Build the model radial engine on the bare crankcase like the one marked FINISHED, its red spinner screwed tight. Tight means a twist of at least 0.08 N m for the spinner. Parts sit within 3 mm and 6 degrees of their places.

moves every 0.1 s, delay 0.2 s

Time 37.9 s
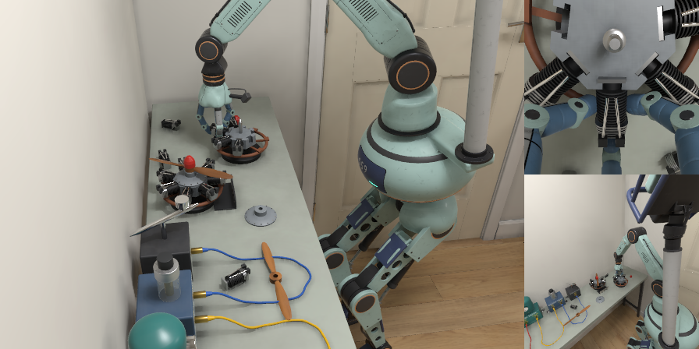C534 R471693579500600500428500431026t500478646i519511646m483510645e533570571

Ri491490494m505497497
Rt500507497i493492496m504498498
Rt500502499i498497499m501499500
R500500500t500499500i501501500m499501500
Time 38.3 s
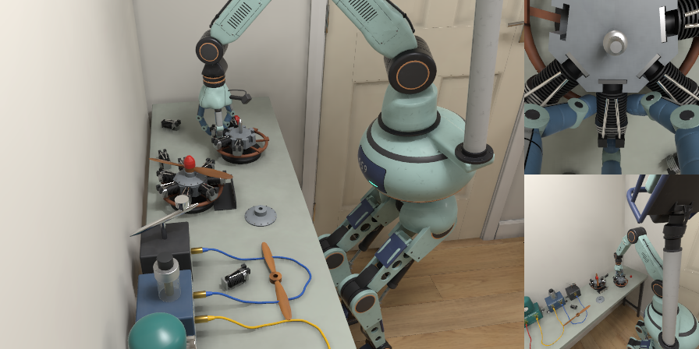C534 R471693579500600500428500431026t500478646i519511646m483510645e533570571

Rt500497500i503501500m498502500
Rt500495500i505502500m496503500
Rt500494500i505502500m494503500
Rt500496500i506503500
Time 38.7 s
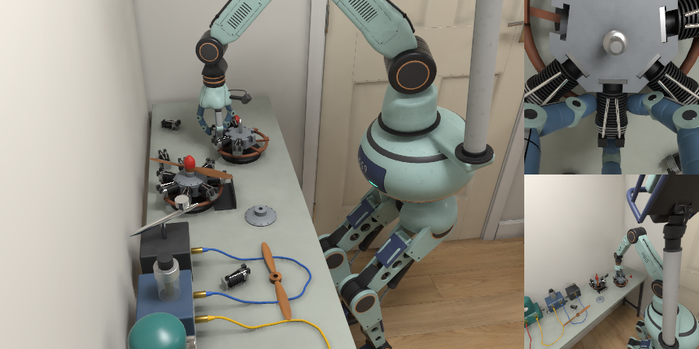C534 R471693579500600500428500431032t500475646i521512646m480511646e533570571

Ri506503501m497502501
Ri506503501
Ri506503502
R500497499i507503501
R499486499i507503502
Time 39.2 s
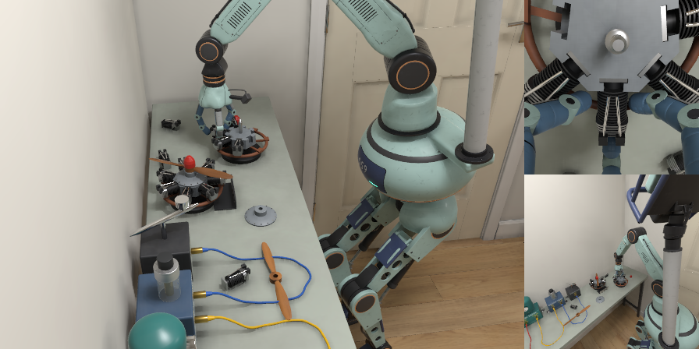C534 R471693579500600500428500431040t500471646i523513646m475514647e533570571

R498473499500502500500
R493468498500507500500i499500500
R486471494500514501500i497498499
R472485487500523501500i496498499
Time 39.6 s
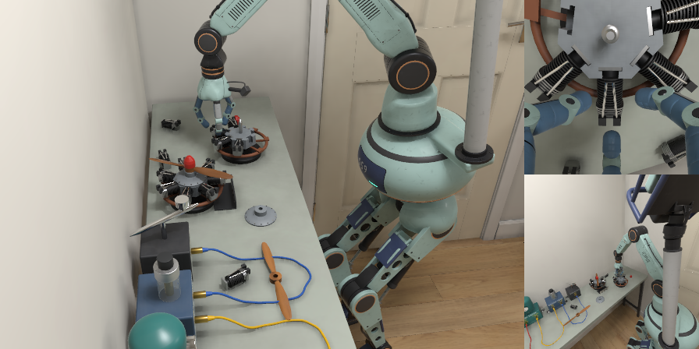C534 R469683579500600500425500434044t500471646i529516647m475514647e537567570

R460499480499531502500
R453511477498536502500
R452516477497538502500
R455519478498535503500
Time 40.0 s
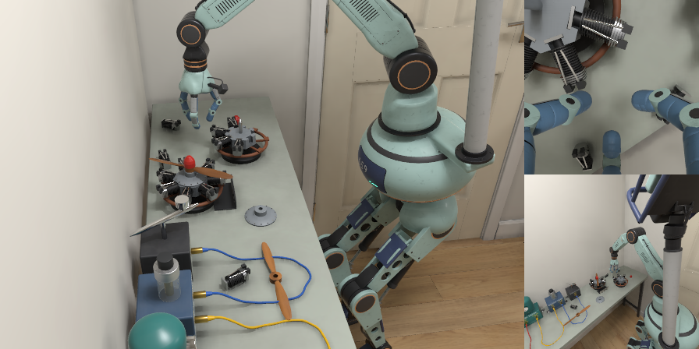C534 R454681571497600499404497472042t500471646i525514647m475514647e530574568

R459520480498529503500
R471522485498519502500
R481522491499510502500
R490513496499504501500
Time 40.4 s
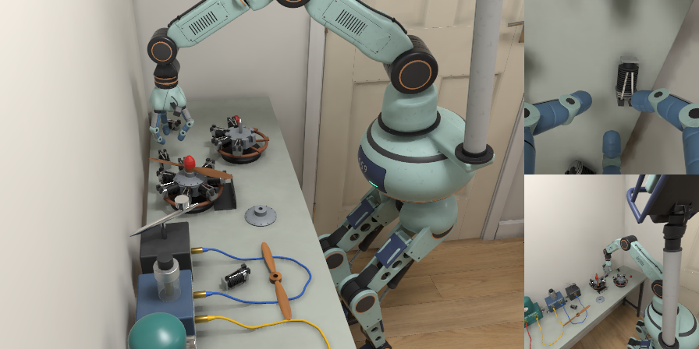C534 R437689563495600498401495514042t500471646i525514647m475514647e518588565

R497504499
R500501500500500501500
hold
hold
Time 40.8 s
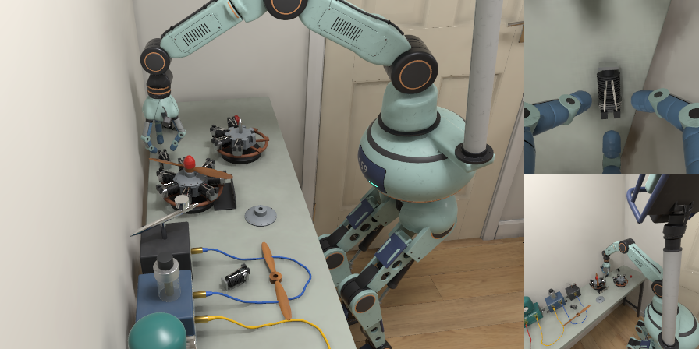C534 R434693562494600498402494518042t500471646i525514647m475514647e516592565

R500508502500498500500t500499500i501501500m498501500
R499516503500497500500
R499519502
R499518501500499500500
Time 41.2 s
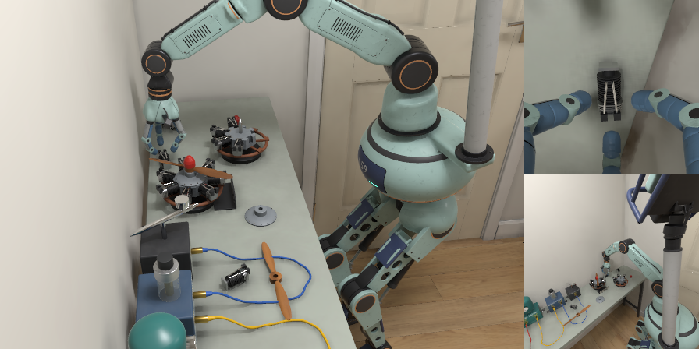C534 R434696563494600498401494516043t500470646i526515647m474515647e515593565

R501516500
R500511500
R500506500
hold
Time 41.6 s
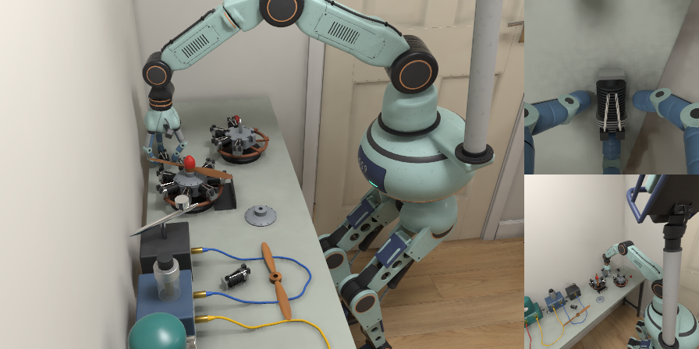C534 R434703563494600498401494515044t500470646i526515647m474515647e513597565

hold
hold
Rt500510500i491495500m509495500
Rt500503499i495497498m505497498
Rt500503500i497498500m503498500
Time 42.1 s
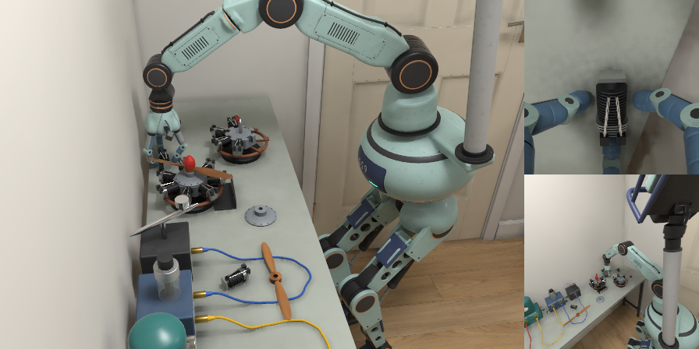C534 R434703563494600498401494515040t500472646i524514647m475514647e513597565

Rt500504500i496498500m504498500
Rt500503501i498498501m503498501
Rt500504500i497498500m504498500
Rt500503499i495497498m504497498
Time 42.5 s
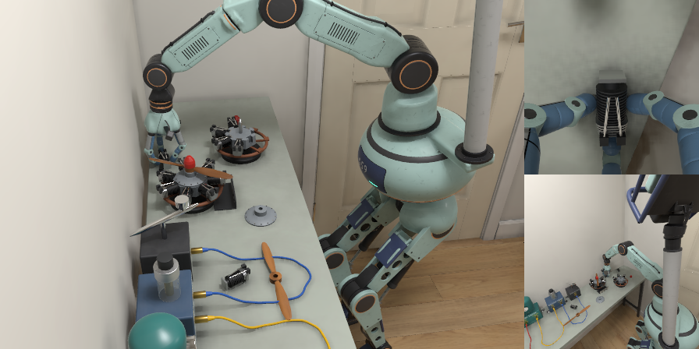C534 R434703563494600498401494515029t500477647i520512647m481511647e513597565

Rt500508496i489493494m510494494
hold
Rm509495496
R502492501m508496497
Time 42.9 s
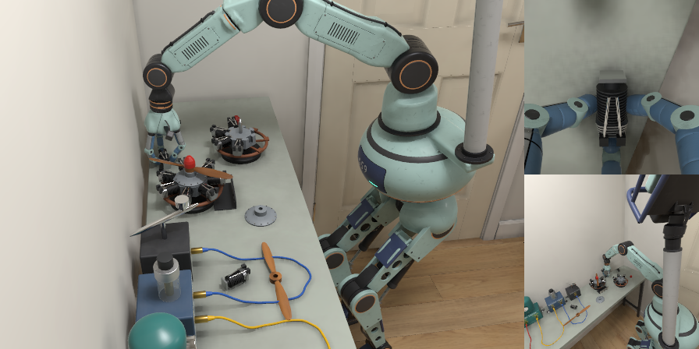C534 R434703563494600498401494515026t500478646i518511646m483510645e513597565

R505476502
R515463507500504500500
R531459513500510500500
R544461518500515500500t500508497i490493495m509496496
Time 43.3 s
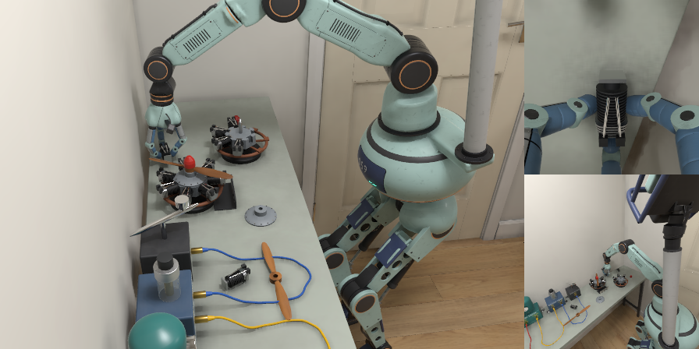C534 R437694564493600498402494517026t500478646i518511646m483510646e517590566

R550466521500519499500t500510496i489492494m510495495
R553470523500522498500t500511495i487491493m512494494
R554473523500524498500i486490493
R556474524500525499500t500511495m512494494
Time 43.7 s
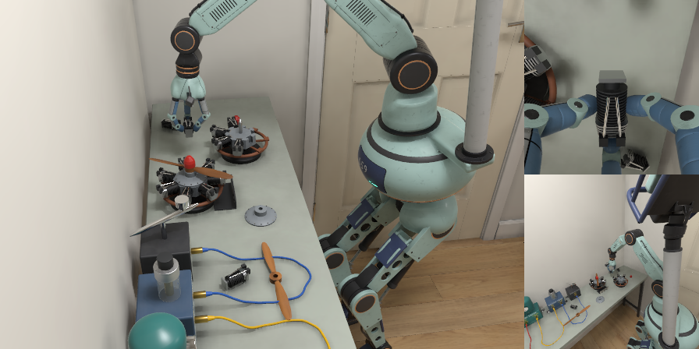C534 R457679573493600499409494542025t500478646i518511646m483510645e535569568

R557475524501525499500
R556481523501523499500
R553490523500521499500
R544507520500518499500
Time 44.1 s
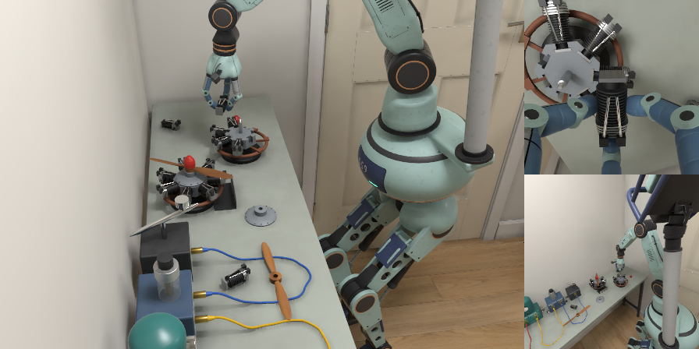C534 R482669583493600502430494571025t500479646i518511646m483510645e555555570

R531528514501516499500
R517538507501511499500t500509496i489490494m509495496
R507535503500507499500t500510496i487489493m511495495
R502523501t500511495i487489492m511494495
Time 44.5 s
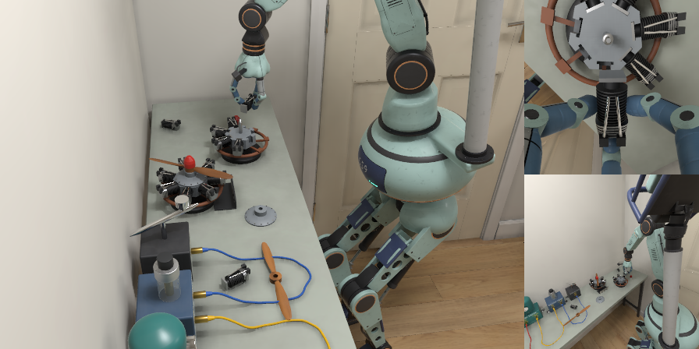C534 R496678589494600503448494585025t500479646i518511646m483509645e558554571

R501510500
Rt500509496i489491494m508496496
Rt500507497i491492495m506497498
hold
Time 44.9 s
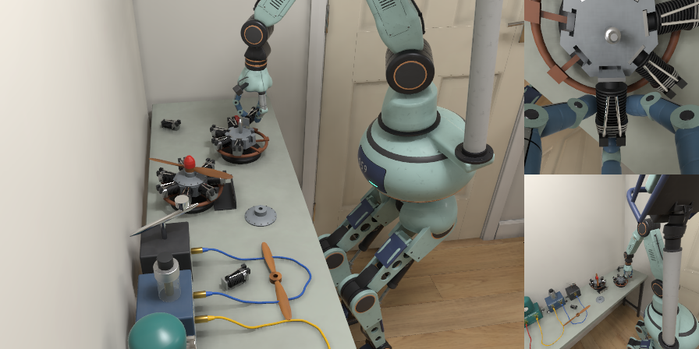C534 R496684589494600503450494587025t500478646i518511646m484509645e554556572

R499501500t500508497
R500503500
R500504500
R500504500
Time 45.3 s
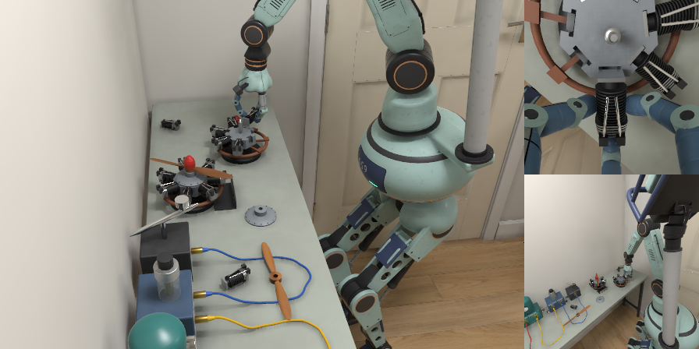C534 R496685589494600503450494587026t500478646i518510646m483509646e554556572

R500504500
R500504500
R500504500
hold
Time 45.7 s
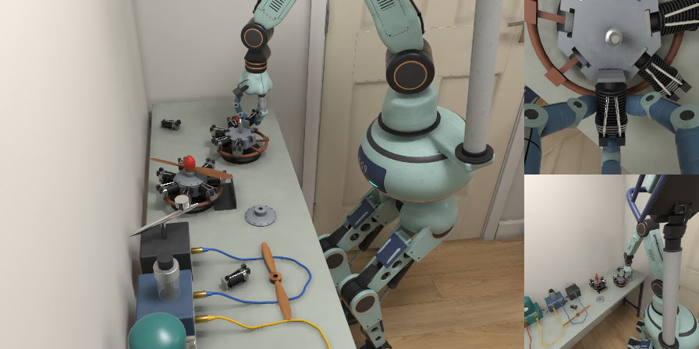C534 R496687589494600503450494587026t500478646i518510646m483509646e552557572

hold
hold
R500505500
R500511500
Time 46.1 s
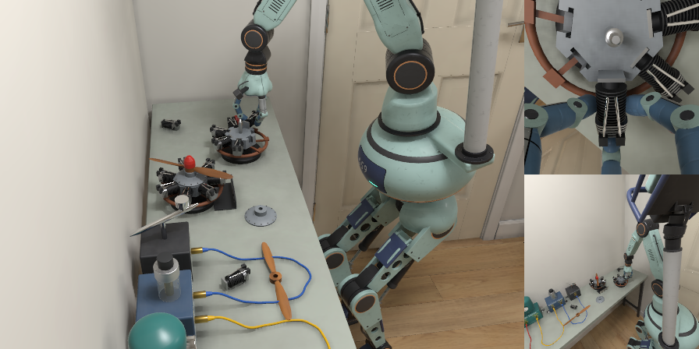C534 R496687589494600503450494587026t500478646i518510646m483509646e552557572

R500513500
R500511500
R500506500i492491495m506497497
hold
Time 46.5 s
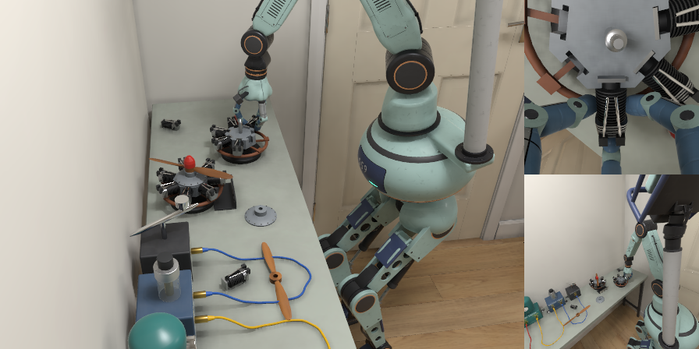C534 R496692589494600503450494587026t500478646i518510646m483509646e548559573

hold
Rt500506497i494493496m504498498
Rt500502499i498498499m501499499
Rt500499500i501501500m499501500
Rt500497500i503502500m497502500
Rt500496500i504502500m496502500
hold
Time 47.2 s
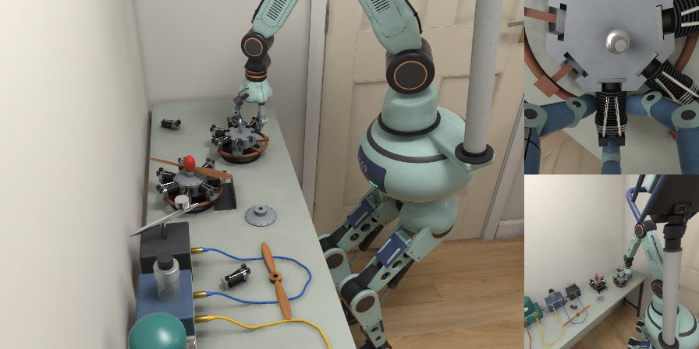C534 R496692589494600503450494587029t500476646i520512646m482510646e548559573

Rm496502500
Rt500499501i502501501m497502501
hold
R500499500t500499500
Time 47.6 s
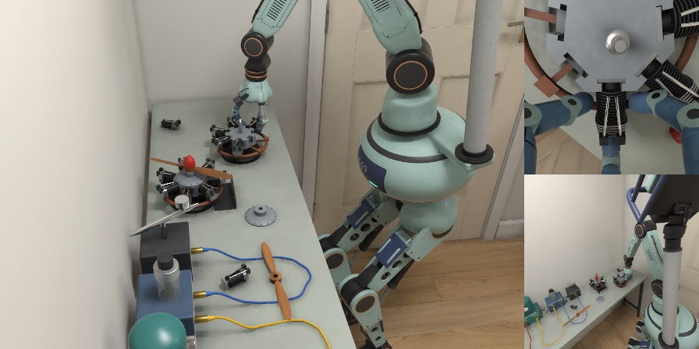C534 R496692589494600503450494587037t500473646i523513646m477513646e548559573

R500497500500501500500m499501500
R501485501
R501472502500501500500m499501500
R498464503499507501500
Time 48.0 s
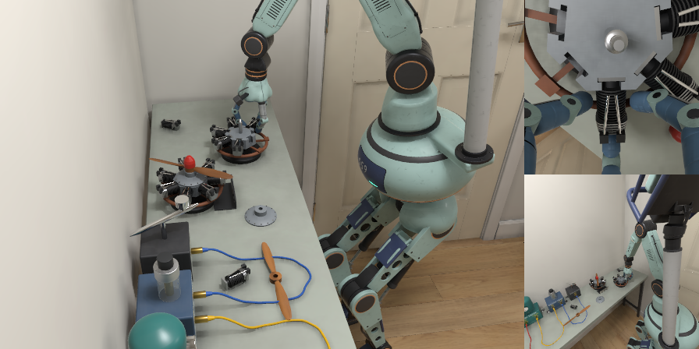C534 R496690589494600503451494587040t500472646i524514647m476514646e550558572

R491463503499514501500
R475474507498520501500
R459487512497526501500i501501500
R448501516496532502500
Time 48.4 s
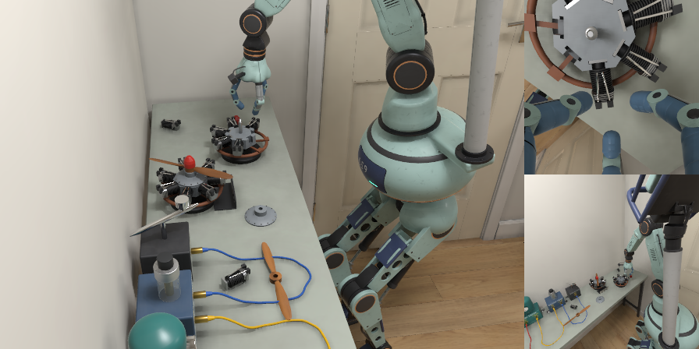C534 R492675591493600503468495595040t500472646i524514647m475514646e557554572

R445509517496536503500
R445513517496538503500
R445515517495539503500
R444516518495539503500
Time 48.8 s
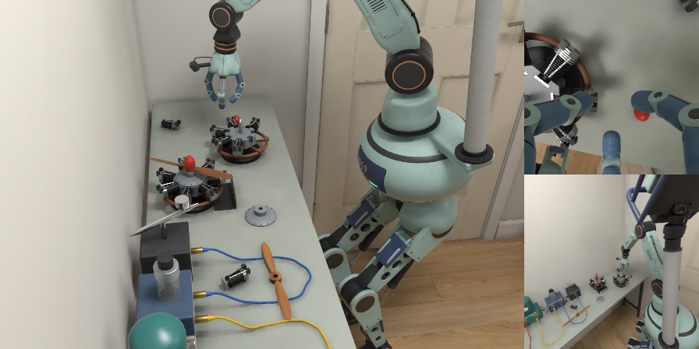C534 R469677598491600501519501598041t500472646i525515647m475514646e541564577

R445516518495537503500
R447518516495532503500
R452520514496526502500
R464522511498517502500
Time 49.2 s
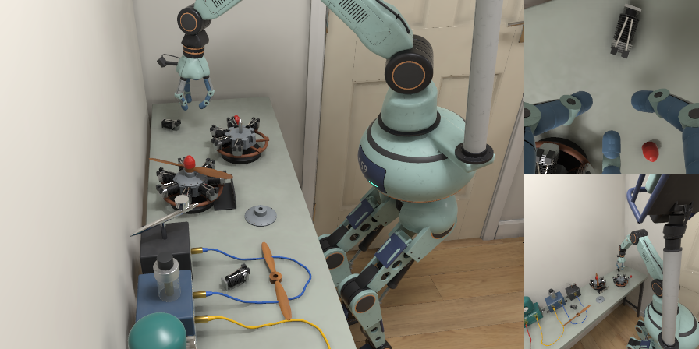C534 R445684606488599498567509574041t500472646i525515647m475514646e525580584

R478521506499509502500
R490513502
hold
hold
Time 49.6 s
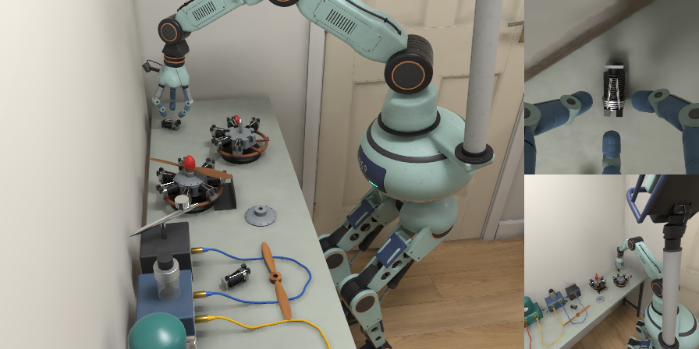C534 R434692609487599498578512561041t500472646i525515647m475514646e517592587

hold
R501509500t500498500i501501500m498501500
R503517500
R503520499
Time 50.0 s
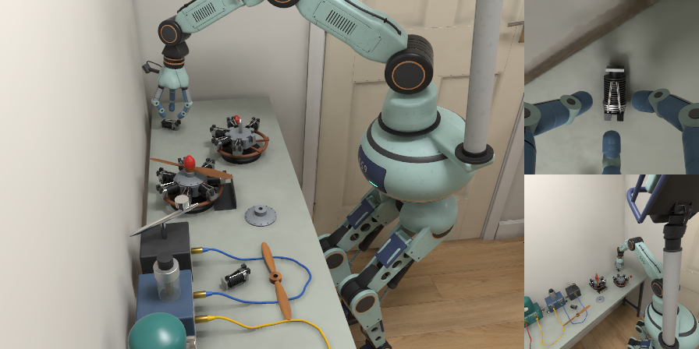C534 R435693609486599498578512561042t500471646i525515647m475514646e517592587

R501518499i501500500
R500515500
R500511500
R500506500
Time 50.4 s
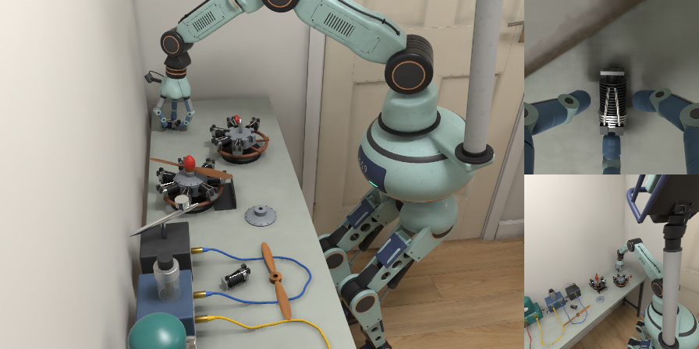C534 R435701609486599498578512561045t500470646i526515647m474515646e516595587

R500502500
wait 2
Rt500510501i495497500m509495501
hold
Rt500505500i495497500m505498500
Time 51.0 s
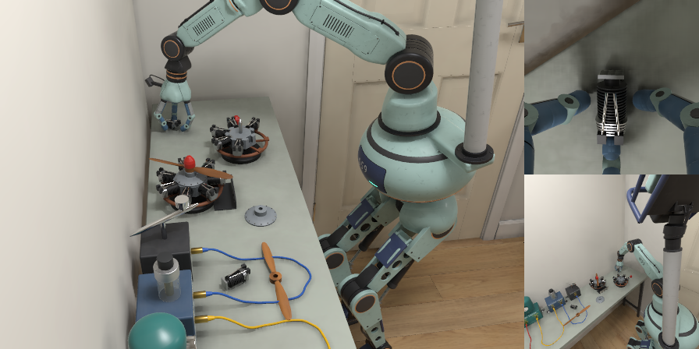C534 R435703609486599498578512561044t500470646i526515647m474515646e515596588

Rt500503500i495497500m504498500
Rt500502499i499499499m502499499
Rt500507498i493496497m508495497
Rt500511495i487493494m514492493
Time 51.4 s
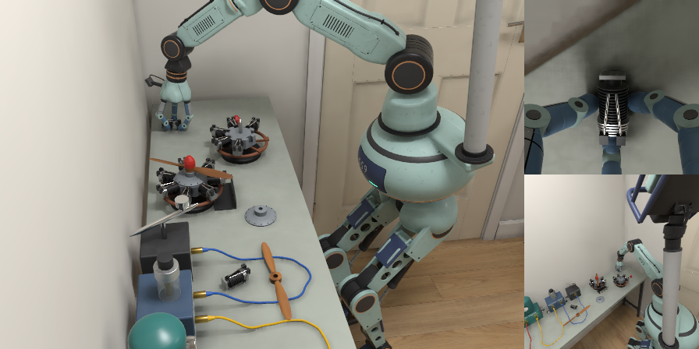C534 R435703609486599498578512561029t500478647i521512647m481511647e515596588

Rt500509496i489494495m511494494
Ri491493496m506496497
Rt500506497i493492496m502499499
hold
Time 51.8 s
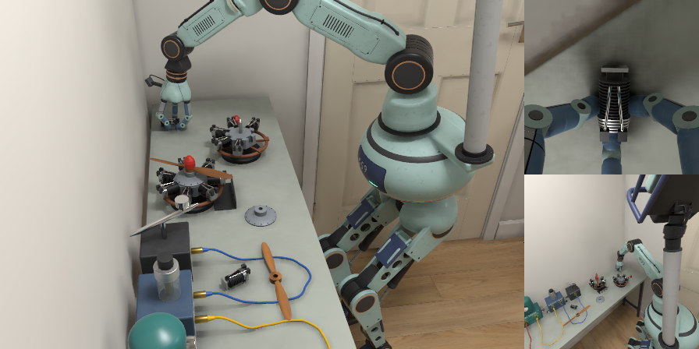C534 R435703609486599498578512561022t500481646i519513646m487508644e515596588

Ri494491496
Rt500508497i493490496m504499499
R502492499t500509497i491489495m505498498
R504479498t500510496i490489494m506497497
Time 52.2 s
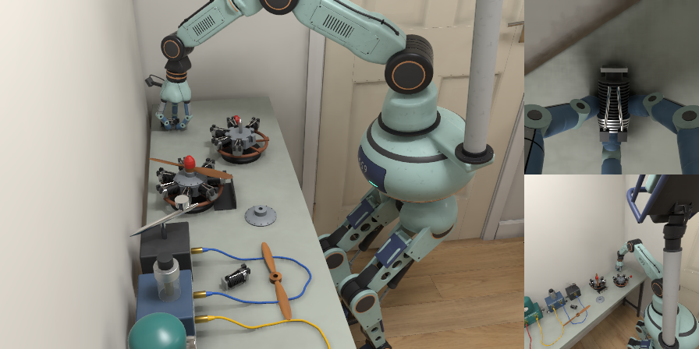C534 R435703609486599498578512561023t500480646i519512646m487508645e515596588

R514468494500498500500m505497498
R528464488500496500500t500509496i492490495m504498498
R540466482500493499500
R546472478500491499500
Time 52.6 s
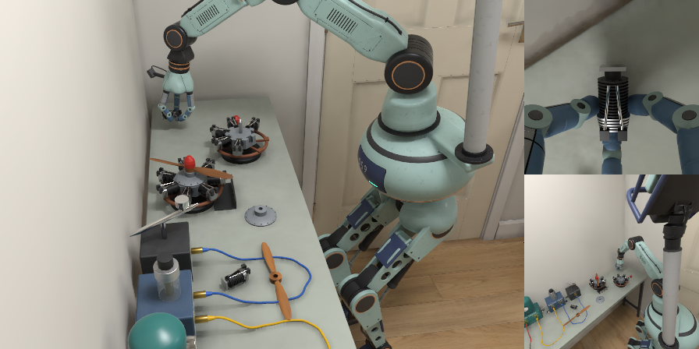C534 R442691606486599498576512564022t500480646i520512646m487508645e522584585

R549478477500489499500i491489495
R551480477500488499500
R552482477499488499500m502498499
R552483476499488499500
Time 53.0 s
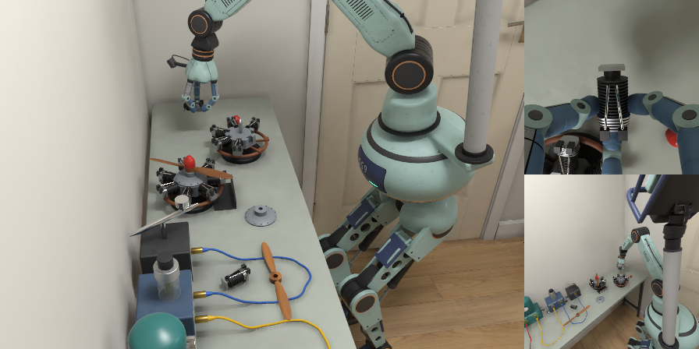C534 R462681596486599496565512575022t500480646i520512646m488508644e538567578

R552483477500487499500
R552483476500487499500t501509496i492489495m501499500
R552486476499488499500
R551492477499490498500
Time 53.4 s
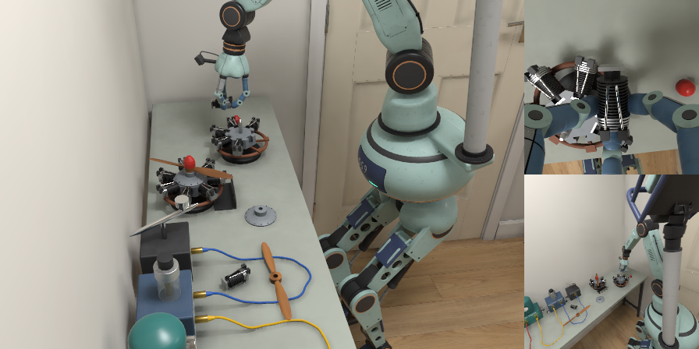C534 R484673586487599494551512585023t500480646i520512646m487508645e556555572

R544505480500491498500
R532521485500492499500t501509496i492490495m500499500
R519529491499495499500
R508528497499497499500t501508497m499500500
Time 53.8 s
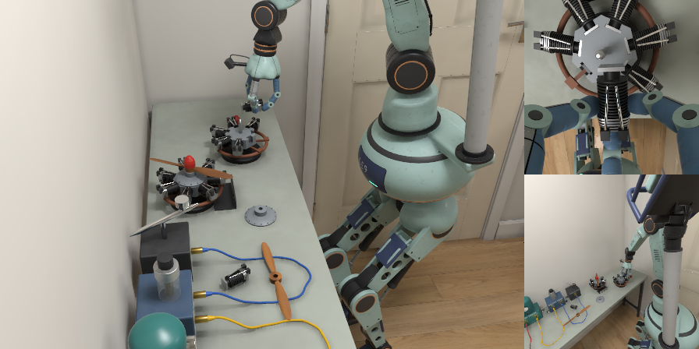C534 R503675577488599492538512592023t500480646i520512646m487508645e568550568

R502520500t501508497i493491496
Rt501508497
Rt500507497i493493496m506496497
hold
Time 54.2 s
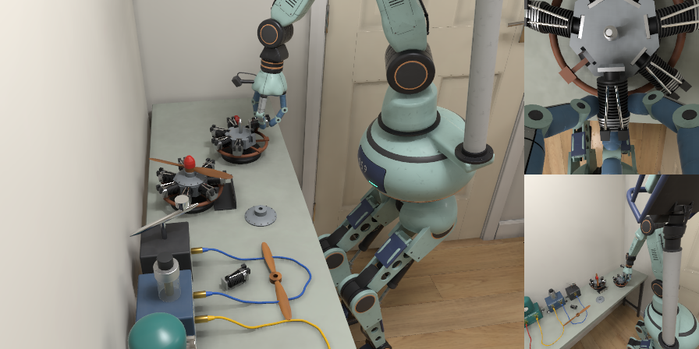C534 R505684577490599491536512592023t500480646i520512646m486508645e562552569

R500500500t501508497i492491496m503498499
R501502499501502501500
R504504498503505501500
R504505498503505501500
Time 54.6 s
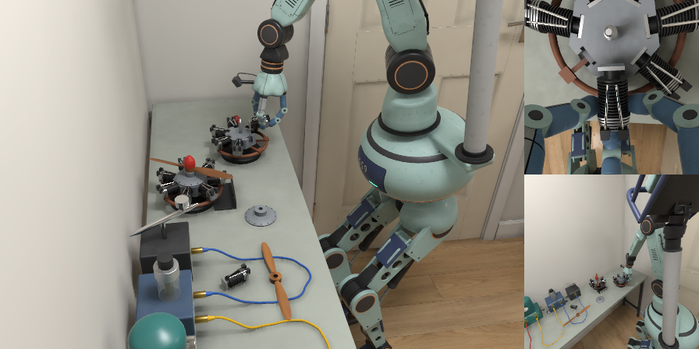C534 R505684577489599492537512592023t500480646i521512646m487507645e562552569

R502505499502502501500t501507497i494492496m501499499
R500505500t501506497i494493497m501500499
R500505500
R500504500m502499499
